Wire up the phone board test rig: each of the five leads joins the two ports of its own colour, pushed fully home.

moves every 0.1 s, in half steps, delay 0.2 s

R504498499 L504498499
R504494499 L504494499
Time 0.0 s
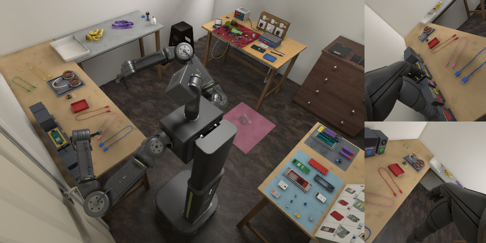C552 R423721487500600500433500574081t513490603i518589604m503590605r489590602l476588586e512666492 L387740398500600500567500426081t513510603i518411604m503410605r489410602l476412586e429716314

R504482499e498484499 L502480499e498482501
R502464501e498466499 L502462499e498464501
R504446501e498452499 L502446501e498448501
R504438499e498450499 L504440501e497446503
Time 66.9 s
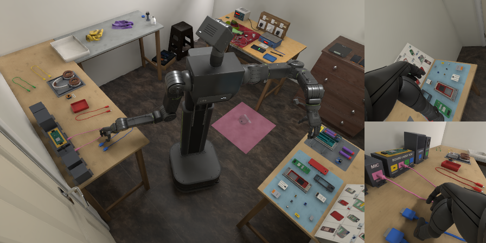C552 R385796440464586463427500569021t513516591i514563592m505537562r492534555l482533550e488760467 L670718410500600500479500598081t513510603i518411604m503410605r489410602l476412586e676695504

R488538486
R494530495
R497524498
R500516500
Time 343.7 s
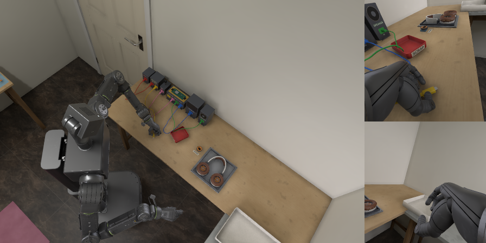C562 R523874315559575530580450466015t514520591i514558592m505537562r492534555l482533550e410873282 L482925447490585448401486496010t515476590i514445591m505464562r492466555l482467550e421830496

hold
hold
L497500500i500500501
Lt500497500i500502501
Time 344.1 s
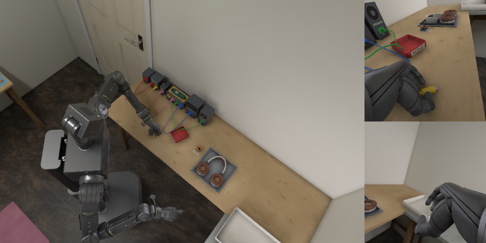C562 R523874315560575530580450466015t514520591i514558592m505537562r492534555l482533550e410873282 L482925447490585448401486496010t515476590i515445591m505464562r492466555l482467550e421830496

L492500499t500495500i500504500
L486500498i501505500
L486500498i501505500
Li501504500
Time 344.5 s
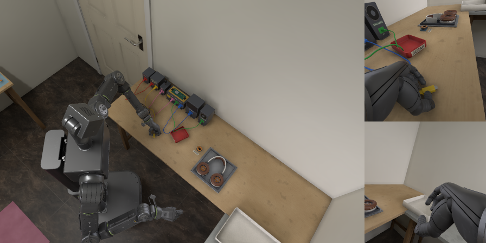C562 R523874315560575530580450466015t514520591i514558592m505537562r492534555l482533550e411873282 L481925447490585448401486496004t515472590i515448591m505464562r492466555l482467550e420830496

Lt500503500i499500500
Lt500500499i500503499m500500499r500500499l500500499
Lt500497498i500504498m500500497r500500497l501500498
hold
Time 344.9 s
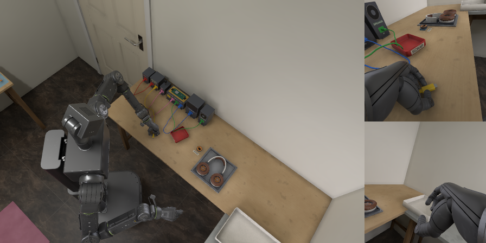C562 R523874315560575530580450466015t514520591i514558592m505537562r492534555l482533550e411873282 L481925447490585448401486496004t515473590i515450591m505464562r492466555l482467550e420830496

L499500496499502493500m500500497r500500497l501500498
L499502496500500484500t500498499i500502499m500500497l500500498
L499504496501500479500r500499498
L496504501501500479500t500498500l500499499
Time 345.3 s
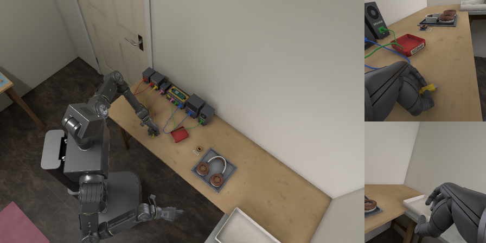C562 R523874315560575530580450466015t514520591i514558592m505537562r492534555l482533550e410873282 L481925447492585448401488497003t515473590i515451591m505464558r492466552l483467548e417832496

L497506502500500484500i500503499l500499499
L498506504t500497499
Lt500497499m500499499r500499499l500499499
Lt500496499i501504499m500499498r500499498l500499498
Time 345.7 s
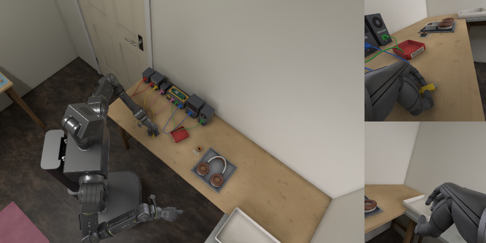C562 R523874314560575530580450466015t514520591i514558592m505537562r492534555l482533550e411873282 L481926447501586448400500497003t515472590i515452591m505464557r492465551l482466546e410837494

L498502501i501505499
L498500501m500500498r499500498l500500498
Lt500495498m500500498r499499498
hold
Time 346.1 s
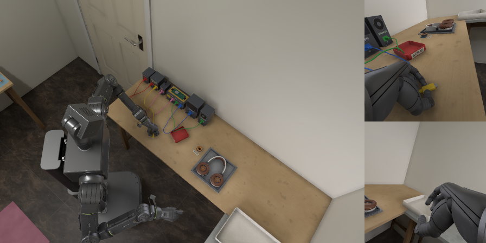C562 R523874314560575530580450466015t514520591i514558592m505537562r492534555l482533550e411873282 L481926447502586448400500497003t515473590i516452591m505463555r492465549l482465544e410837494

hold
Lt501488494i502511493m500500501r500500501l500500501
Lt502479487i504519486r500501501
Lt504472480i506524478
Lt504472479r500500499l501500499
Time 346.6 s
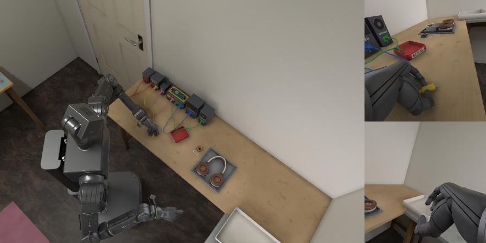C562 R523874314560575530580450466015t514520591i514558592m505537562r492534555l482533550e411873282 L481926447502586448400500497003t515472590i515452591m505463554r491464548l481465544e410837495

Lt504472478i507525477m500500499
hold
Li507526476l500499500
L499500498
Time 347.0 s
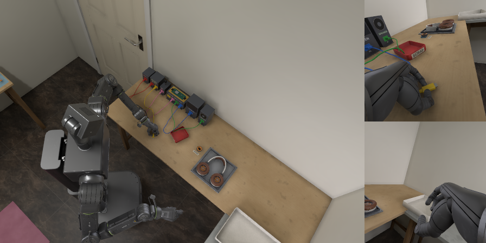C562 R523874314560575530580450466015t514520591i514558592m505537562r492534555l482533550e411873282 L481926447502586448400500497002t515471590i515451592m505463553r491464547l482465543e410837495

L499494498
L499484498
L499468498t504474479i507526477m500499499r500499499
L499456498t503478484i506523482l500500499
L499450498t502482488i505520486m500499498r500499498
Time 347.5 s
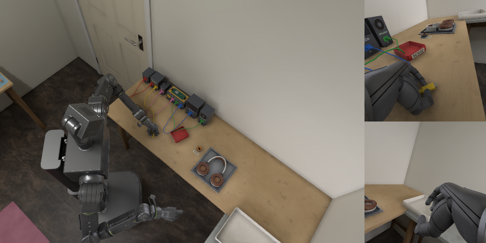C562 R523874315559575530580450466015t514520591i514558592m505537562r492534555l482533550e411873282 L481923447502586448400500497002t515471591i515451592m505462553r491464547l482465543e409835495

L499452498t501486492i503516490
L497466500t501485491i504517489
Lt501486492i503515490m500500501r500500501
hold
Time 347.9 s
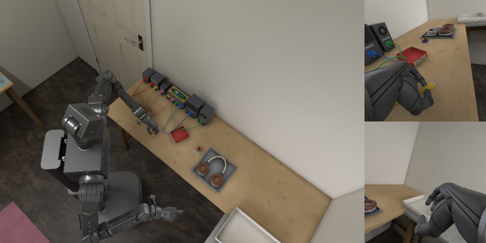C562 R523874315560575530580450466015t514520591i514558592m505537562r492534555l482533550e411873282 L481915447502586449400500497002t515471591i516452592m505461551r491463546l481465542e408829497

Li503514490m500501501
hold
hold
hold
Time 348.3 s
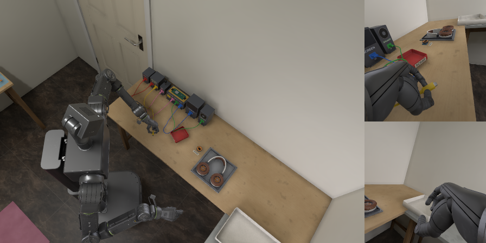C562 R523874315560575530580450466015t514520591i514558592m505537562r492534555l482533550e411873282 L481915447502586448400500497002t515472591i516452592m505462552r491463547l481465542e408829498

L499470506496500498500
L501444514492498499500
L501438517490490500500
L498452517492484499500t501484491i503515489
L496464514493480501500t501486492i503514490
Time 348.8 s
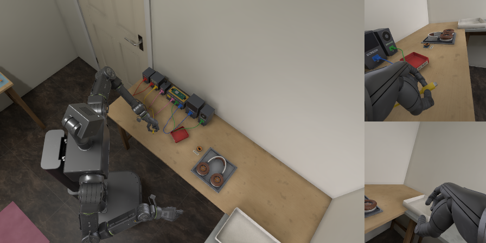C562 R523874315560575530580450466015t514520591i514558592m505537562r492534555l482533550e411873282 L481907450504583445400500493002t515472591i516452592m505462552r491463547l481465542e408822499

L495468517494478499500t502483490i504517488
L498470520494472499500t502480487i504519485
L499468528493460498500t502477485i505521483e426520484
L498466540493446498500t502480487i504519485e408538471
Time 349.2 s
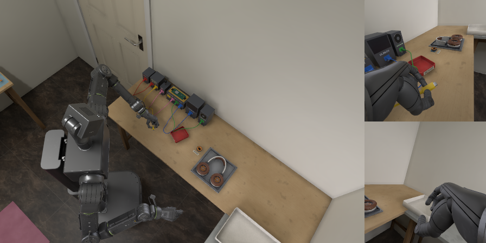C562 R523874315560575530580450466015t514520591i514558592m505537562r492534555l482533550e411873282 L481901453512581443402499478002t515472591i515452592m505462552r491463547l481465542e400821499

L496468547495438497500t503478485i505521483
L494474548496436498500t503475482i506523480
L496482547498436497500t504473479i507525477
L499488544499434498500t504472477i507525475
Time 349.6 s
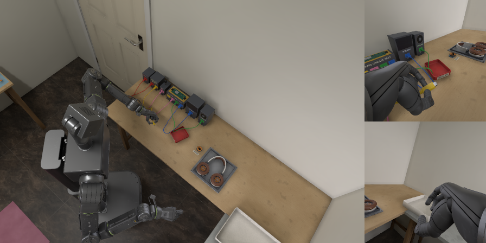C562 R523874315560575530580450466015t514520591i514558592m505537562r492534555l482533550e411873282 L482896460531579447414499449002t515471591i515452592m505462552r491463547l481465542e384830492

L501492543500434500500e452596420
L502496542500436500500t504473478i507526475e474592421
L505500542501436502500e493588427
L506504543502436503500e511588430
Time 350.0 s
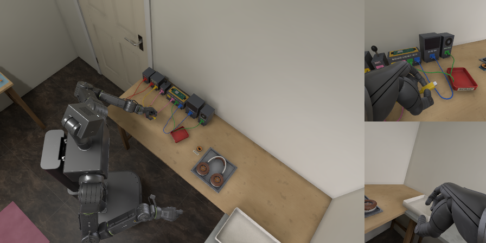C562 R523874315560575530580450466015t514520591i514558592m505537562r492534555l482533550e411873282 L482895469549579463441499419001t515470591i515451592m505462552r491463547l481465542e374845479

L509506544502436506500e530584435
L509510544501436507500e544580440
L510512545501436507500e559572449
L513514546502436509500
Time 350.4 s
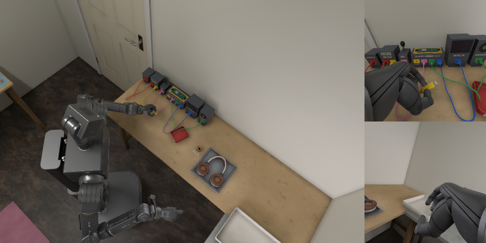C562 R523874314560575530580450466015t514520591i514558592m505537562r492534555l482533550e411872282 L483896480557581488482498402001t515470591i515451592m505462552r491463547l481465542e377860467

L515514544500442510500e577562452
L517512545499446508500e592582397
L520514548499446508500e627596329
L520520548497442512500e666582303
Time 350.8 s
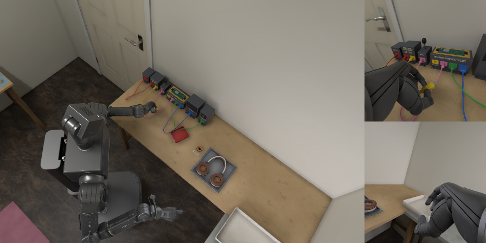C562 R523874315560575530580450466015t514520591i514558592m505537562r492534555l482533550e411872282 L485898490554584508519498402001t515470591i515451592m505462552r491463547l481465542e389872457

L521530550494440515500e689542336
L526534553491440517500e691502393
L534540562491440517500e686474448
L540542573488440517500e678452497
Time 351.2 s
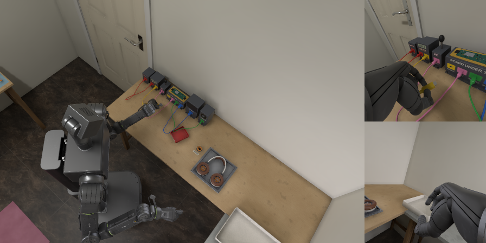C562 R523874314559575530580450465015t514520591i514558592m505537562r492534555l482533550e411873282 L488904500540589522553497416001t515470591i515451592m505462552r491463547l481465542e419882428

L546546578488450514500e655442536
L550546580490468510500e630434558
L550542573495484507500e595438565
L544536559e564450565
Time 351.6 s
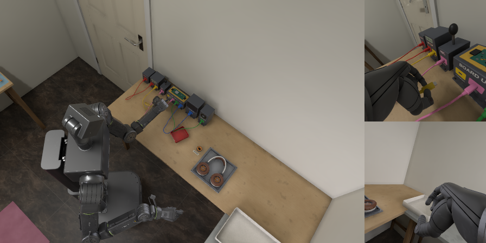C562 R523874314559575530580450466015t514520591i514558592m505537562r492534555l482533550e410873282 L493913513526593525574497433001t515470591i515451592m505462552r491463547l481465542e446873431

L534522540500500500500
L519508521
hold
Lt504475480i507525476
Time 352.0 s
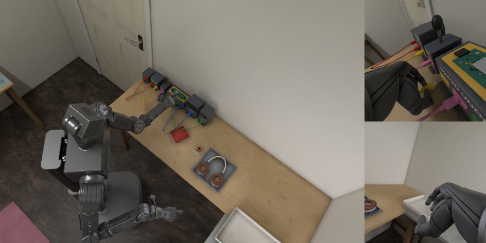C562 R523874315560575530580450466015t514520591i514558592m505537562r492534555l482533550e410872282 L499918521524594524576497435001t515470591i515451592m505462552r491463547l481465542e455867440

Lt503479485i506523481m500499499r500500499
Lt502483488i505519485l500499499
Lt501487492i504515489
Ll501500500
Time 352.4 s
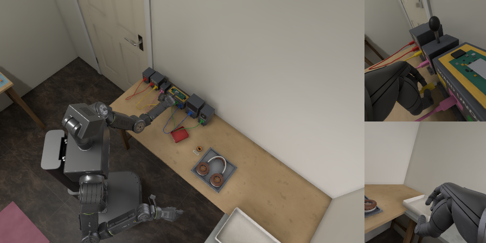C562 R523874314560575530580450466015t514520591i514558592m505537562r492534555l482533550e410873282 L500918521524594525576497435002t515471591i515452592m505461551r492463546l481464542e455867440

L500496503m500501501
hold
hold
hold
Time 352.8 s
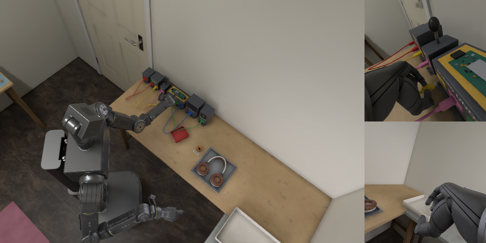C562 R523874314560575530580450466015t514520591i514558592m505537562r492534555l482533550e410873282 L500918521524594525576497435002t515472590i515452592m505462552r492463546l482464542e455866440

L501500502500500503500
L502500503498498504500
L502500506498498507500
L502500506
L501500504498500504500
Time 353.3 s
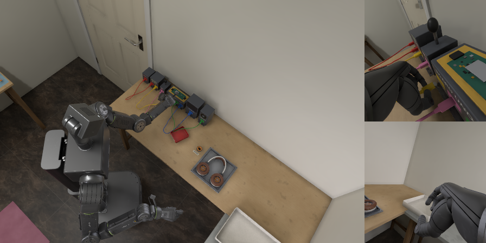C562 R523874314560575530580450466015t514520591i514558592m505537562r492534555l482533550e410873282 L500918522522594524576498435002t515472590i515452592m505462552r492463546l482464542e456865442

L501498502
hold
L500498500
hold
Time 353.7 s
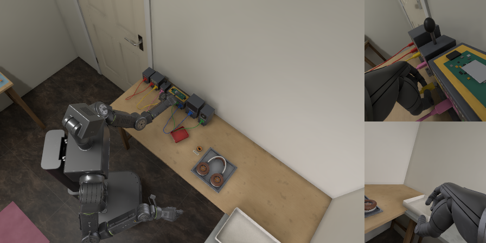C562 R523874315560575530580450466015t514520591i514558592m505537562r492534555l482533550e410873282 L501918523520595523576499436002t515472590i515452592m505462552r492463546l482464542e457864444

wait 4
L496498498
hold
hold
hold
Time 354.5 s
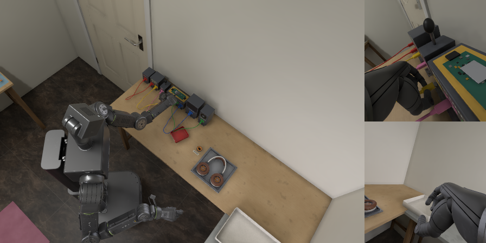C562 R523874314560575530580450466015t514520591i514558592m505537562r492534555l482533550e410873282 L501918523520595523576499435002t515472590i515452592m505462552r492463546l482464542e457864444

L498498501
L500498503502500499500
L501498504
hold
L500498503
L500500503
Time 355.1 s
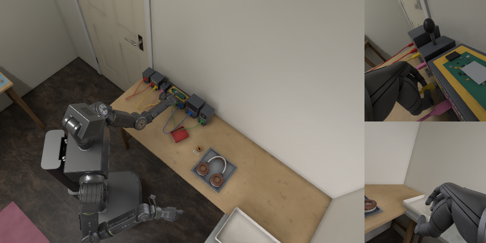C562 R523874314560575530580450466015t514520591i514558592m505537562r492534555l482533550e410873282 L501918523521595524576499435002t515472590i515452592m505462552r492463546l482464542e457864444

L501498502
L502498503
hold
L501498504t501483491i504517488r500500501l500501501
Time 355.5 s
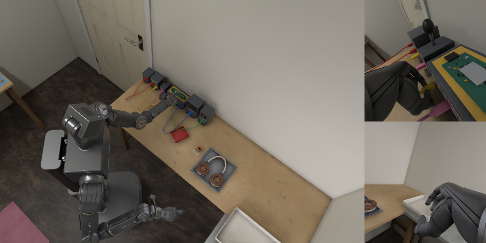C562 R523874314560575530580450466015t514520591i514558592m505537562r492534555l482533550e410873282 L501918523521595524576499435002t515472590i515452592m505462552r492463546l482464542e457863445

L501500504t502480488i505519485
Lt503478485i505521482l500500501
L501498504t504475483i506523480
Lt505473480i507525477
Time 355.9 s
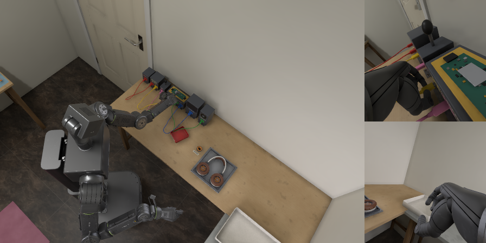C562 R523874314560575530580450466015t514520591i514558592m505537562r492534555l482533550e410873282 L502918524521595524576499435002t514471590i515452592m505462552r492463547l482465543e458863446

L500498503t505473479i507526475
Li507526475
hold
hold
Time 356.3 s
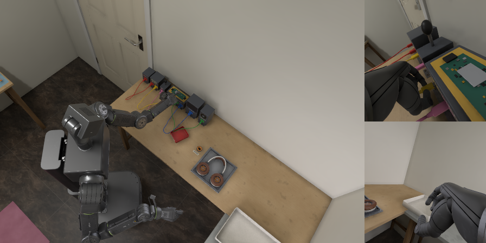C562 R523874314560575530580450466015t514520591i514558592m505537562r492534555l482533550e410873282 L502918524521595524576499435001t514471590i515451592m505462552r492463547l481465543e458863446

hold
hold
hold
L500498503
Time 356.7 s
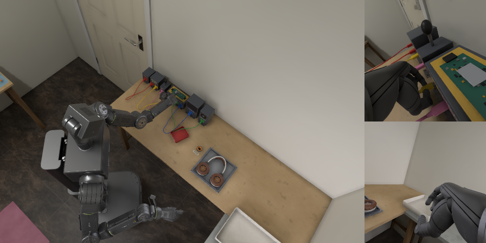C562 R523874314560575530580450466015t514520591i514558592m505537562r492534555l482533550e410873282 L502918524521595524576499435001t514470590i515451592m505462552r492463547l481465543e458863446

L501498502
hold
L502498503
L502500503
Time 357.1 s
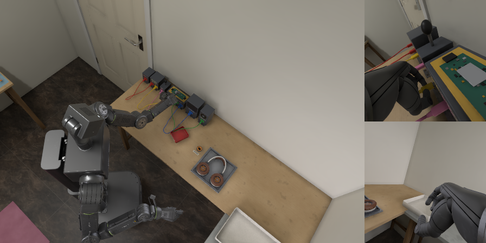C562 R523874314560575530580450466015t514520591i514558592m505537562r492534555l482533550e410873282 L502918524521595524576500435001t514470590i515451592m505462552r492463547l481465543e458862446

L502500506
hold
L502498506
L504494505
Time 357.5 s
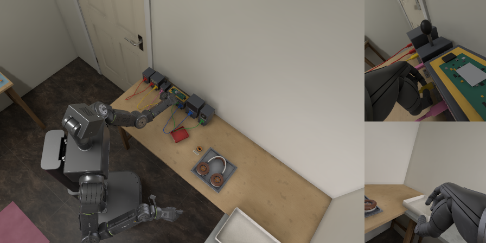C562 R523874314560575530580450466015t514520591i514558592m505537562r492534555l482533550e410873282 L502918524521595524576500436000t513470590i515451592m505462552r492463547l481465543e458862446

L504494505
L505494506
L505496506
hold
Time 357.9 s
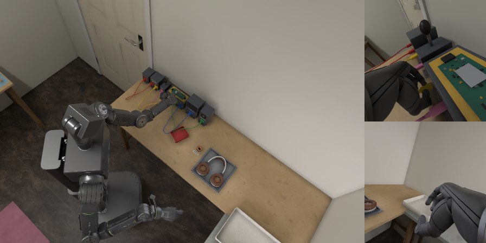C562 R523874314560575530580450466015t514520591i514558592m505537562r492534555l482533550e410873282 L502918525521595524576500436000t512469590i515451592m505462552r492463547l481465543e458862447

L504496505502500499500
hold
hold
L504496502
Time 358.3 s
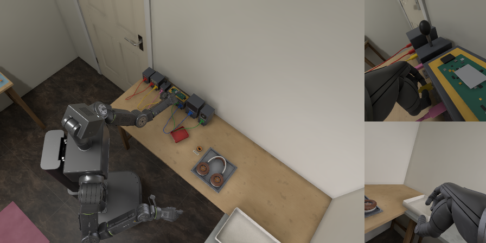C562 R523874314560575530580450466015t514520591i514558592m505537562r492534555l482533550e411873282 L502918525521595524577500436000t511469590i515451592m505462552r492463547l481465543e458861447

L506496501499500498500
L506496501498500497500t509475480
L508496501
L508496504499500496500
hold
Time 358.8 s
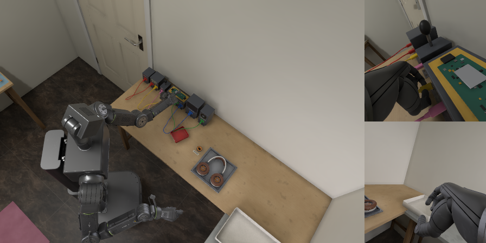C562 R523874314560575530580450466015t514520591i514558592m505537562r492534555l482533550e411873282 L503918524521595523577498436000t512469590i515451592m505462552r492463547l481465543e458861447

L508496507
hold
L505496506500502500500
L506496508
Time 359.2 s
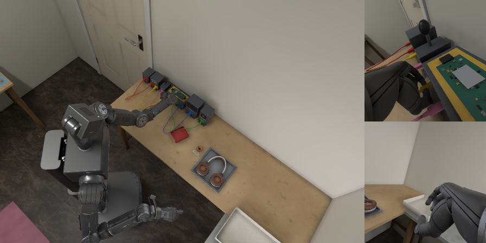C562 R523874314560575530580450466015t514520591i514558592m505537562r492534555l482533550e411873282 L503918525523595523577497436000t514469590i515450592m505462552r492463547l481465543e459861447

hold
hold
hold
L502496503t504486492i504517490
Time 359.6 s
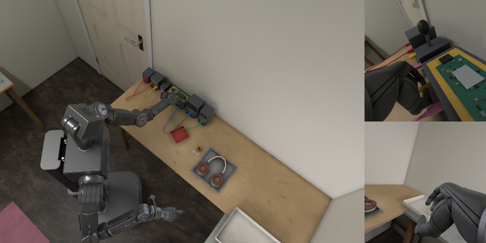C562 R523874314560575530580450466015t514520591i514558592m505537562r492534555l482533550e411873282 L503918525522595522577497436000t514469590i515450592m505462552r492463547l481465543e459861448

L500496500t501500500i500501500
L499498498t500501500i500499500
L498500497t500501500i500498500
Lt500502500i500498500
L498500497t500503500i500498500
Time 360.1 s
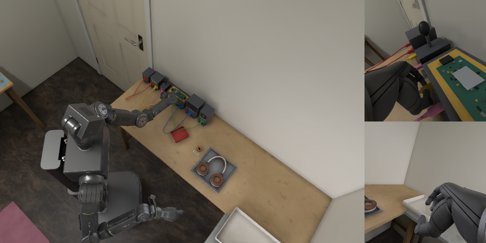C562 R523874314560575530580450466015t514520591i514558592m505537562r492534555l482533550e411873282 L503918525523595523577497436003t514470590i515449592m505462552r492463547l481465543e458861447

L498500497t500506500i499496499m500501504r500502502l501502502
L496500495502500499500t500507500m500500505r500501503l500501502
L493500491504498492500t500507501i500499500m500500506r500502505l500502505
L488500484506498482500t500507501i500501500m500500505r500501503
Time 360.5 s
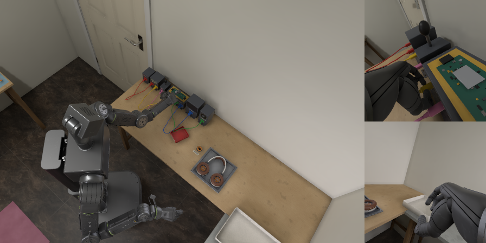C562 R523874315560575530580450466015t514520591i514558592m505537562r492534555l482533550e410873282 L503918525523595523576497436006t514472589i514445592m505463555r492465548l482466544e458862446

L483500478510496477500m500500504l500500502
L480502478510496477500m500500503r500500502l501500501
L485502484508498484500t498503501l501500501
Lt499498501l501500502
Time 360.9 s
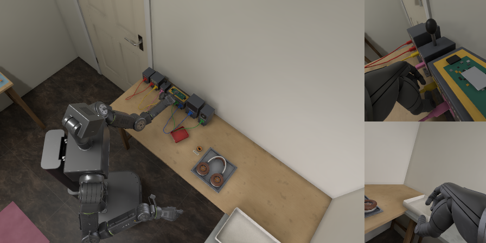C562 R523874314560575530580450466015t514520591i514558592m505537562r492534555l482533550e410873282 L501918522534590527577491437012t515479590i514445592m505463561r492466552l482467548e454868439

Lt500497500r500500502
Lt500497500
hold
Lt500498500i500503500
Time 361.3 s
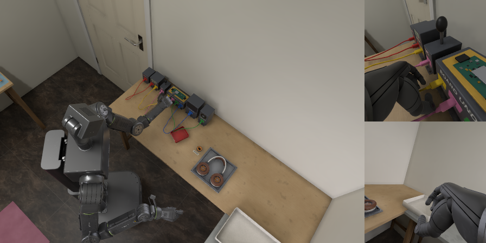C562 R523874314560575530580450466015t514520591i514558592m505537562r492534555l482533550e410873282 L500918521537588529577489437010t514477591i514445592m505463562r492466555l482467550e452869437

L497496500t500496500i500505500
L496496501
Lt500497500i500505500
Lt500498500i500505500
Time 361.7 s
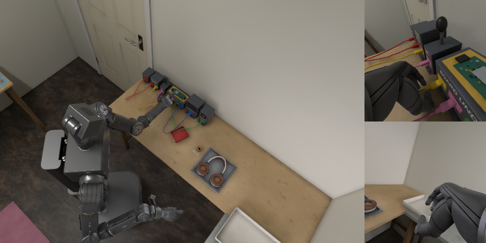C562 R523874314560575530580450466015t514520591i514558592m505537562r492534555l482533550e410873282 L500918521536589529577489437004t514473591i515450592m505463562r492466555l482467550e452869437

L498500501t500498500i500505500
Lt500497500i501505500
Lt500496500i501505499
Lt500496500i501505499
